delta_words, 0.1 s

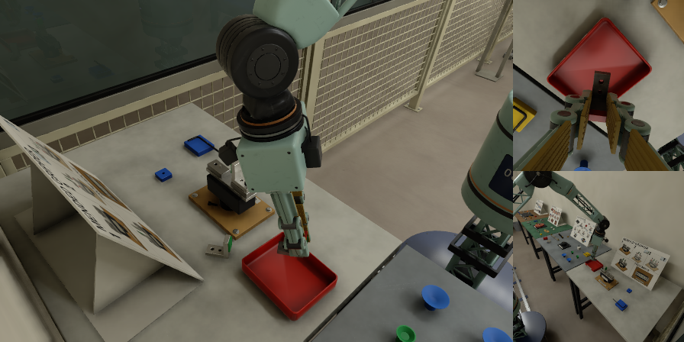R 91 520 435, 25 97 -4, 20 -1 98, 21. Camera 635, 2 64 76, 100 -3 0

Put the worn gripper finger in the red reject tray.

R right 2 down 24 near 4 tipnear 1 ccw 1 close 12
